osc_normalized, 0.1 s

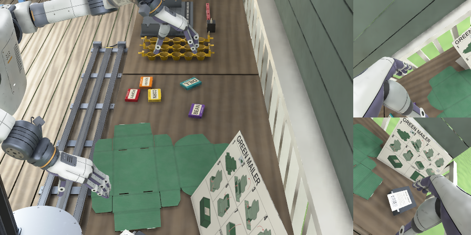R 385 -460 278, 4 2 -100, 100 5 4, 96, tips 15 -12 123, 21 106 124, 4 106 125, -13 107 122, -28 104 102. L 644 -50 452, 0 0 -100, -100 0 0, 96, tips 15 12 123, 21 -106 124, 4 -106 125, -13 -107 122, -28 -104 102. Base. Camera 594 -1327 1135, 3 80 -59, 100 -5 -1

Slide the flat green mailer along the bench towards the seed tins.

[0.068, 0.079, -0.036, 0.020, -0.056, 0.053, -1.00, 0.000, 0.000, 0.000, 0.000, 0.000, 0.000, 0.000, 0.000, 0.000, 0.000, 0.000, 0.000, 0.000, 0.000, 0.000, 0.000, 0.000, 0.000, 0.000, 0.000, 0.000, -1.00, 0.000, 0.000, 0.000, 0.000, 0.000, 0.000, 0.000, 0.000, 0.000, 0.000, 0.000, 0.000, 0.000, 0.000, 0.000, 0.000, 0.000, 0.000]
